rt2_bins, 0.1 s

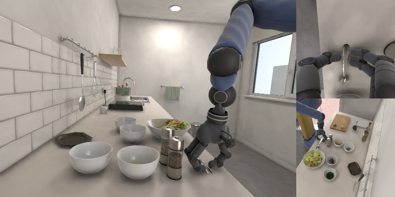R 473 -532 6, 2 -19 -98, 99 12 0, 21, tips 0 -22 159, 15 21 160, -15 21 160. Camera 729 -28 291, -8 -99 -10, -100 8 5

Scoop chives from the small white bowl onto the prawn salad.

0 128 128 128 128 128 128 231 128 129 128 128 127 128 128 127 128
